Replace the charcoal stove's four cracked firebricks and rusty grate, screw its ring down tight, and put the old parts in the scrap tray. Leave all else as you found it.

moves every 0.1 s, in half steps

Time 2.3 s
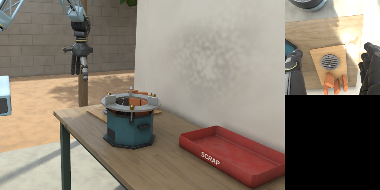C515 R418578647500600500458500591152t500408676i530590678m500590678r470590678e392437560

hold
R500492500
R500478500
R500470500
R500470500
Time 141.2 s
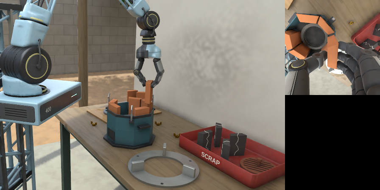C515 R512569575507600498597492478020t500477676i530519678m500520678r470521678e426426541

R497504501498502499500
R495514504497504496500
R495524504
R499532502
R501546498
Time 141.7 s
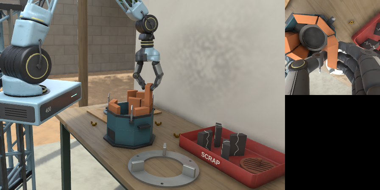C515 R512574575509600497597491477020t500477676i530519678m500520678r470521678e427427544

R501558498499500497500
R501556498
R501548498500500496500
R501542498500500496500
R498540499
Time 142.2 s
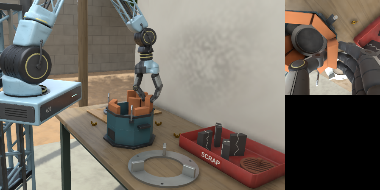C515 R512588575512599496597488477020t500477676i530519678m500520678r470521678e434432551

R497536501
R500530500
R501526498501500503500
R501522498
R500512500501500503500
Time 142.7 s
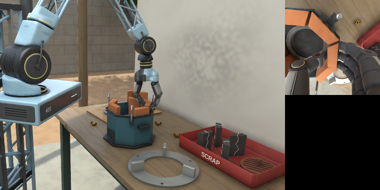C515 R512597575510599496597489477020t500477676i530519678m500520678r470521678e439436555

hold
R498498499
hold
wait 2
Rt500514495i500493498m500493498r500492498
Rt500501500i500499500m500499500r500499500
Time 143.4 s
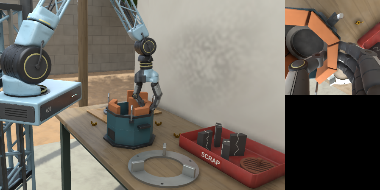C515 R512597575510599497597489477021t500477676i530520678m500520678r470521678e440436555

Rt500499500i500501500m500501500r500501500
hold
Rt500500499i500501499m500501499r500501499
Rt500499500
Rt500496500i500505500m500505500r500505500
Rt500493500i500508500m500507500r500506500
Rt500495499i500506500m500505500
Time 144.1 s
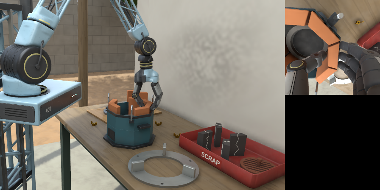C515 R512597575510599497597490477031t500472676i530525678m500526678r470526678e440436555

Rt500498500r500502500
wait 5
R500498500
R500484500
R500460500
R501444507500502500500
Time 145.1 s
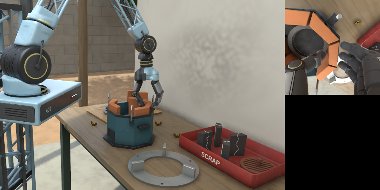C515 R512594575510599496597489477035t500469676i530528678m500528678r470528678e438434553

R499440522500506500500
R498450554500516500500t500497500i500503500m500504500r500503500
R499462590500526500500e472508544
R496480616499534502500m500503500
R497494628499536502500
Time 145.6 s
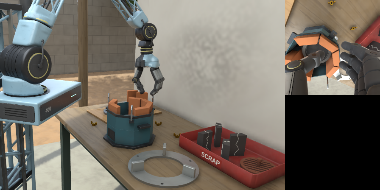C515 R511582593509599495591490460041t500467676i530531678m500531678r470531678e430434559

R498506626500536500500
R497516628503536499500
R496524630503538499500
R497526628503538499500
R498528626503536499500
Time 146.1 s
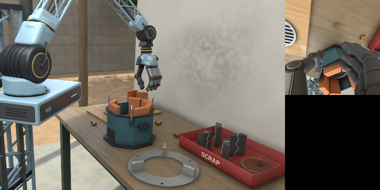C515 R511586626506600493572490432042t500467676i530531678m500532678r470531678e429447581

R498528624503536499500e495572584
R498530624502536501500
R496530625503536499500
R498528624503536499500
R498528626503536499500
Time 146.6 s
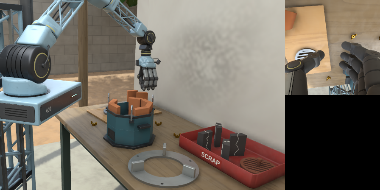C515 R510593656504600491549491413042t500467676i530531678m500532678r470531678e429468602

R498530626503536499500
R496532625503536499500
R497528619503536499500
R500526609503532499500
R500524596504528497500
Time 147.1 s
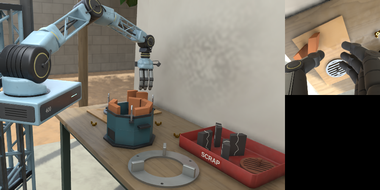C515 R508601692501600490515490402042t500467676i530531678m500532678r470531678e434495617

R500518575505522498500
R502512551504516500500
R505504523
hold
hold
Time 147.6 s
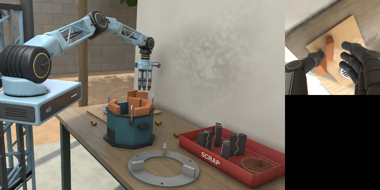C515 R508604704500600492503492400042t500467676i530531678m500532678r470531678e439509620

hold
R492512502
R484526505
R482540504500502500500
R490544501t500502500i500499500m500499500r500499500
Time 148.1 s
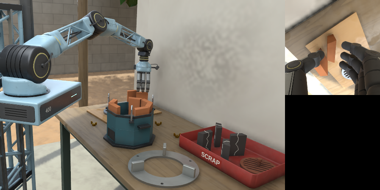C515 R506609705500600492503492400042t500467676i530531678m500532678r470531678e438510621

R496540498t500506500i500495500m500495500r500495500
R498530499t500509500i500492500m500492500r500492500
R500514500t500511500i500489500m500489500r500489500
Rt500504500i500493500m500493500r500493500
R501498498t500506498i500498499m500498499r500498499
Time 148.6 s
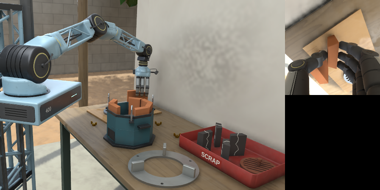C515 R505615705500600492502492400024t500475676i530522678m500522678r470522678e438513622

Rt500514494i500496498m500496498r500496498
Rt500524489i500491496m500491496r500491496
Rt500524489i500489496m500489496r500489496
Rt500524489i500486495m500486495r500486495
hold
Rm500487496
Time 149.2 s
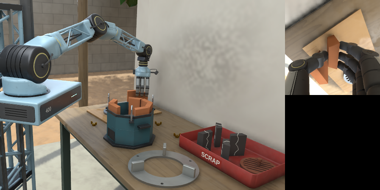C515 R506616704500600492502492400020t500478674i530522677m500522677r470522677e438513622

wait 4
R498494499
hold
hold
hold
R500478500500498500500
R498456495500494500500e489474496
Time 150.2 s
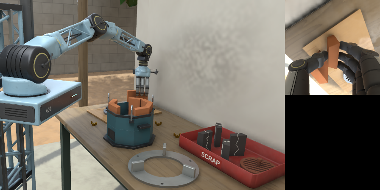C515 R505615704500600492502492400020t500478674i530522677m500522677r470522677e438512622

R494444478500480500500e473444490
R488448459500462500500
R485450440500442500500
R481452426500428500500
R479454418498422499500
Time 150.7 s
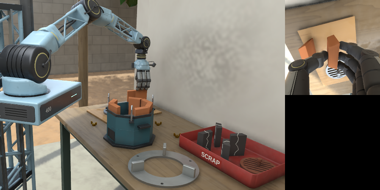C515 R503602693503600494542493409020t500478674i530522677m500522677r470522677e430490616

R477456417498418499500
R478456415497416501500
R479456413499414502500
R478456411499414502500
R476456410497412501500
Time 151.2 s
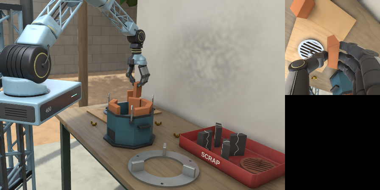C515 R497591671507600498593493464020t500478674i530522677m500522677r470522677e427462598

R474456409498410499500e502414412
R477456408500410500500e505420407
R478458411499412502500
R479460413497416501500
R480462416497418501500
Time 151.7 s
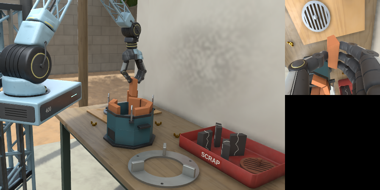C515 R491581647508600504590491543020t500478674i530522677m500522677r470522677e428441573

R480462416499420502500t500523490
R483464418499420502500
R481468422499422502500
R482470424497424501500
R482472424497426501500
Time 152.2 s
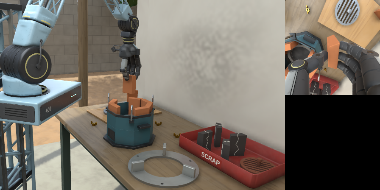C515 R485573626504600508539491592020t500478674i530522677m500522677r470522677e429430550

R483476427499428502500
R483480427499428502500
R485484428499428502500
R483488427499428502500e482486458
R483494431497432501500
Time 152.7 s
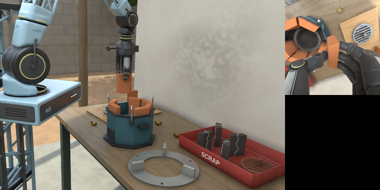C515 R481568607498600508474491596020t500478674i530522677m500522677r470522677e425424534

R485496444497444501500
R491498461499460502500
R497500480499480502500
hold
hold
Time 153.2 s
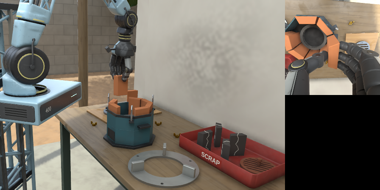C515 R479568598496600507446492584020t500478674i530522677m500522677r470522677e423423530

hold
hold
hold
R500498500
R500500500
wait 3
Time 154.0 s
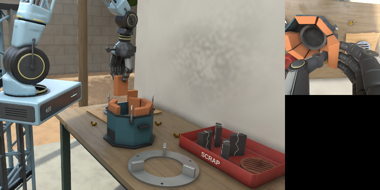C515 R479569598496600506446492584020t500478674i530522677m500522677r470522677e423423530

R506500494505500503500
R512502491510500507500
R510508490
R505518496504500502500
R497528501t500522491i500486495m500486495
